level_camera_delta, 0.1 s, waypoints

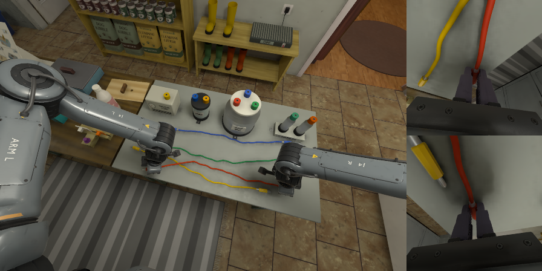R 348 707 88, 36 93 -10, 28 0 96, 14. L -230 703 170, -37 93 -6, 16 0 -99, 14. Base. Camera 732, 0 91 42, 100 0 0

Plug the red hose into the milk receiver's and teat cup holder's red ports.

R502480504500500501486 L509473505500500500486 B500500500
